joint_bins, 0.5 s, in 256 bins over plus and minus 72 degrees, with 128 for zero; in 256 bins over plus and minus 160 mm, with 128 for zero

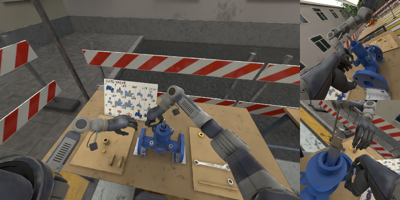R joints 2 60 -56 50 84 -88 -66, 478 52 911, -18 -6 -98, -30 95 0, 5, tips 18 32 106, 19 60 108, 7 45 63, -10 43 56, -22 42 51. L joints 97 38 -95 106 92 -64 -63, 411 167 943, 22 -40 -89, -44 78 -46, 40, tips 15 -19 124, 21 -74 125, 4 -74 125, -12 -75 122, -28 -77 109. Torso joints 626. Base. Camera 114 15 1490, 70 12 -70, 17 -99 0

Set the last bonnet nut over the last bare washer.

127 128 128 127 128 129 127 0 128 128 128 128 128 128 128 128 128 128 128 128 128 128 128 128 128 128 128 128 128 128 106 128 128 128 128 128 128 128 128 128 128 128 128 128 128 128 128 128 128 128
